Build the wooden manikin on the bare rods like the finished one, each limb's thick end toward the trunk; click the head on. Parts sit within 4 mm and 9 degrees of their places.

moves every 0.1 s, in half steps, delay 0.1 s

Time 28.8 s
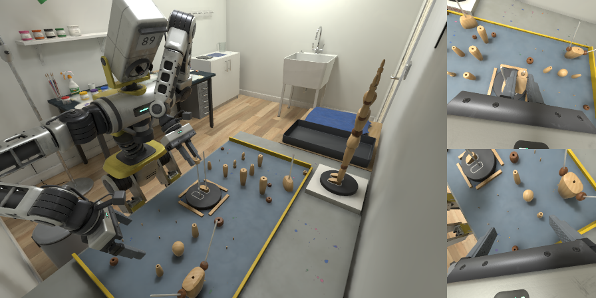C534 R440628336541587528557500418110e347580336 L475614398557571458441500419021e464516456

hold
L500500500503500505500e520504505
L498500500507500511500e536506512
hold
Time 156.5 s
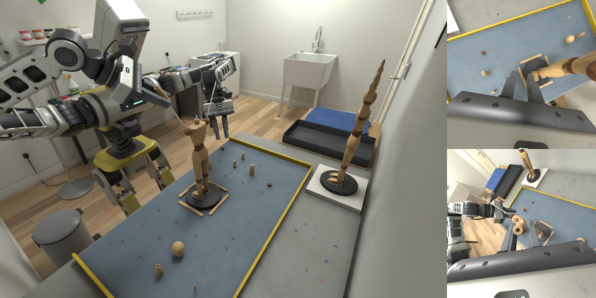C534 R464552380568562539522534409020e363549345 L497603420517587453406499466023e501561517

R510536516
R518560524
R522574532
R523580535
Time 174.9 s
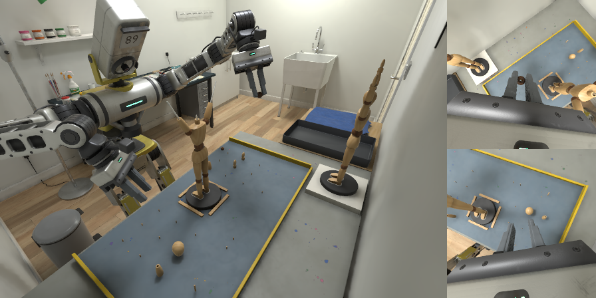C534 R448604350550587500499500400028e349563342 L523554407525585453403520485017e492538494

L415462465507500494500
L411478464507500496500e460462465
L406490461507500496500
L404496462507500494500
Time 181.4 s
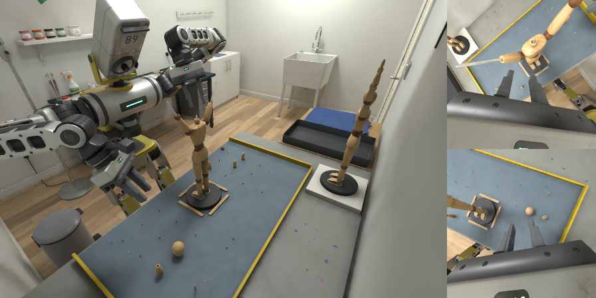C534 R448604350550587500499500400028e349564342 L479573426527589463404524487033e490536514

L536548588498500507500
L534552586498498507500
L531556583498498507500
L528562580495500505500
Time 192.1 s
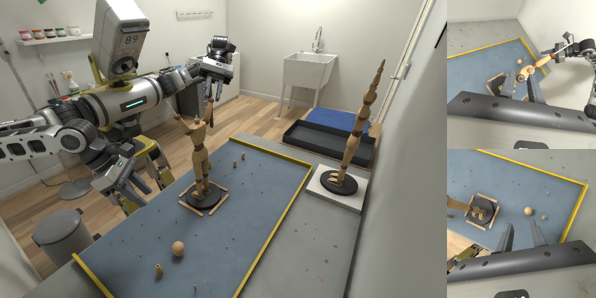C534 R448608348550587499499500400033e349566342 L489562418488560421406467490026e496555530

R498578459500506500500 L505478530
R497584455500506500500 L503484520
R497588453500506498500 L502492510
R497586455500506498500
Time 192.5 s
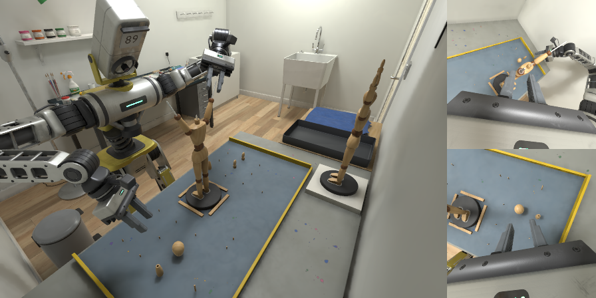C534 R447626338550587498495500400033e349571341 L490558424488560421406467490026e494555534

R498576459500506500500
R498566466
R498550474498502500500
R498532484e508502498
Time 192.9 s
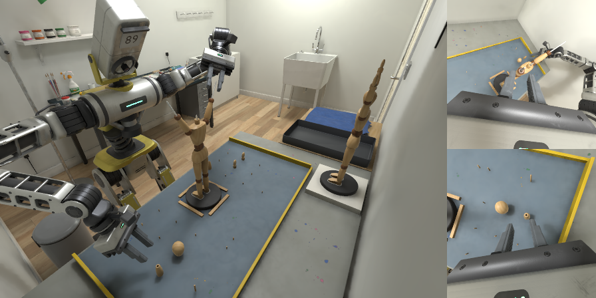C534 R447642330550587496492500400033e351574340 L491558424488560421406467490026e494555534

R500514492500502500500e504498499
Re500498500
R500500500
hold
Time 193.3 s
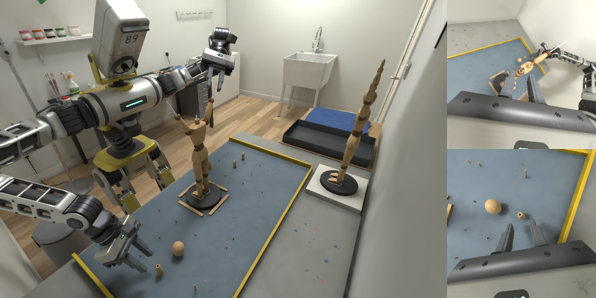C534 R447645328550587495491500400033e352574340 L491558424488560421406467490026e494555534

hold
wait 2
R508514500
R518528498
R526544496
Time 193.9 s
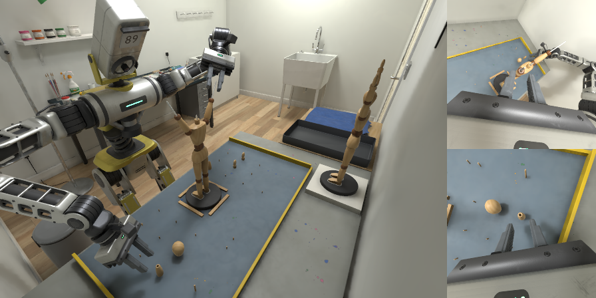C534 R448647328549587495491500400033e355575340 L490558424488560421406467490026e494555534

R530550497
R526544498
R518530500500500498500
R508514500
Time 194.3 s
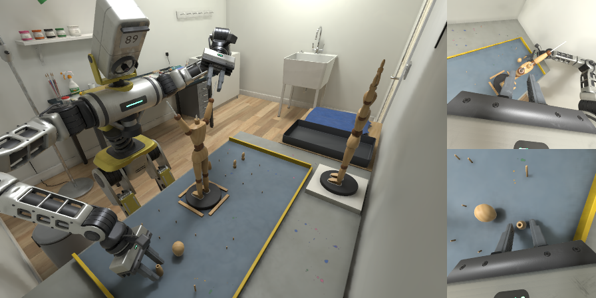C534 R454657328549587496491500400033e363578339 L491558424488560421406467490026e494555534

hold
hold
R500498500500500500467
hold
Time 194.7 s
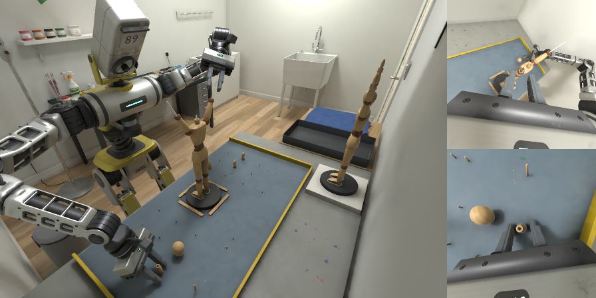C534 R454658328550586495491500400028e363578339 L491558424488560421406467490026e494555534

R500500500
hold
hold
hold
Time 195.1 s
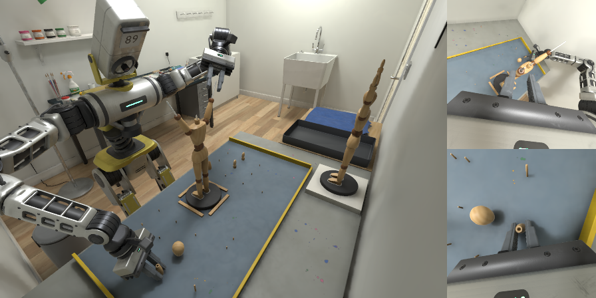C534 R454658328550586495490500400017e363578339 L491558424488560421406467490026e494555534

R500482500
R500462502
R502440508502498500500e482478502
R502422518503498497500e476472504
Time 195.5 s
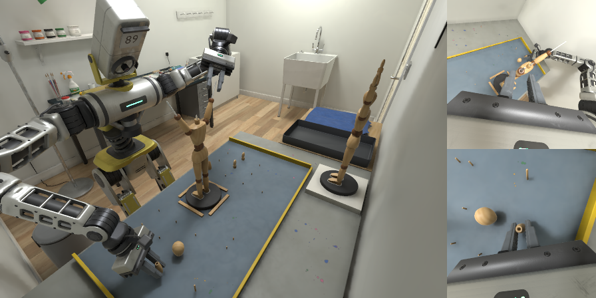C534 R454652328550586496491500400017e361575339 L491558424488560421406467490026e494555534

R501412531507496494500e470474505
R502408543508494492500
R504408549510492491500
R504408550510492491500
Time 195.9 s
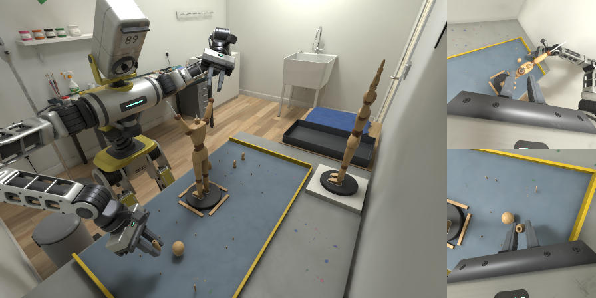C534 R455632335554584501494505400017e354571340 L491558424487560421406467490026e494555533

R506408550510492491500
R506408548510494491500
R506408548512494491500
R504406549512492491500e493476506
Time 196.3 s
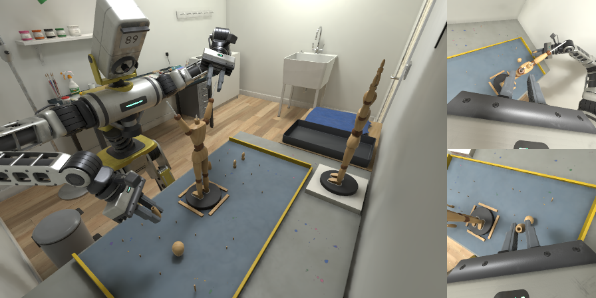C534 R456612346560579511500513401017e351568341 L491558424487560421406467490026e494555533

R504406549510492491500
R504408550510492491500
R504408549510492491500
R506406548510492491500
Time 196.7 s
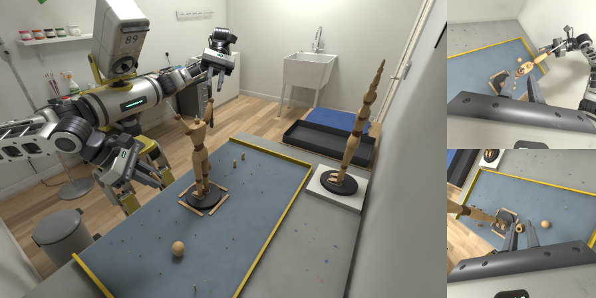C534 R457591357564574521507521402017e351563342 L491558424488560421406467490026e494555533

R506406548510494491500
R504408549510494491500
R504406549510492489500e512468507
R503408547510492489500
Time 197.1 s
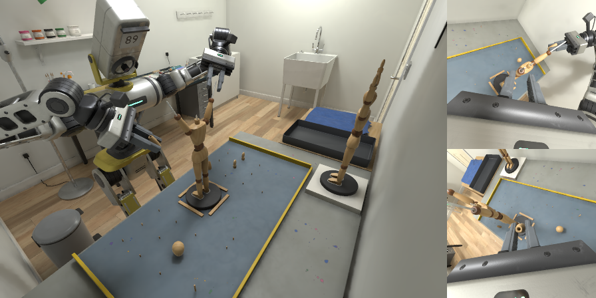C534 R458570368568568529514527405017e354557343 L491558424488560421406467490026e494555533

R502416543508494492500
R503426538509494494500
R503444528507496494500
R502464518505498495500
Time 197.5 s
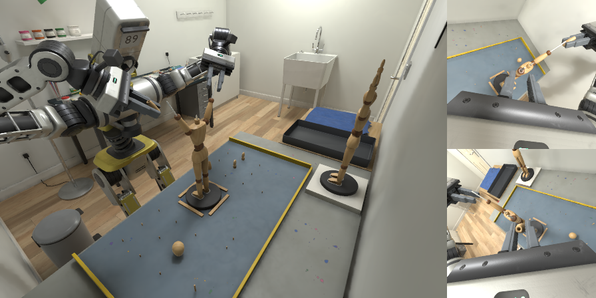C534 R458553377570562537520532408017e357551345 L491558424488560421406467490026e494555534

R500482510
hold
hold
hold
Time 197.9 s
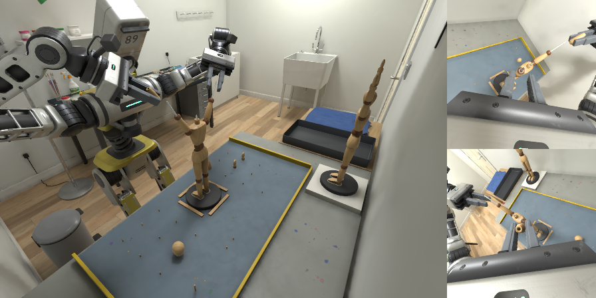C534 R459549379571560538521533408017e357551345 L491558424488560421406467490026e494555534

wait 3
R502498500
R506498500
R511498501500498502500
R511498501
R511498501
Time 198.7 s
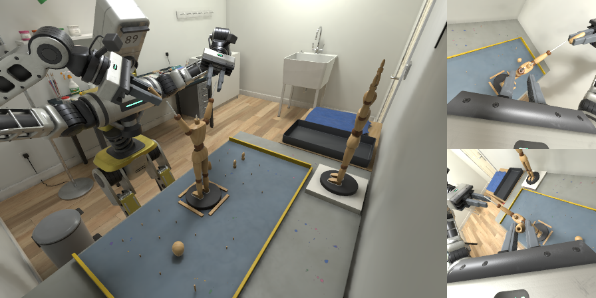C534 R460549379570560539522534408017e360550345 L491558424488560421406467490026e494555534

R509498502
R509498502
R511500501499500502500
R509502502
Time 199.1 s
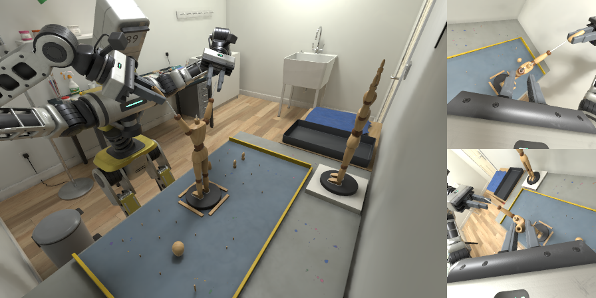C534 R462548379570560539522534408017e362549345 L491558424488560421406467490026e494555534

R507506502
R505508503
R503508503
R503508503
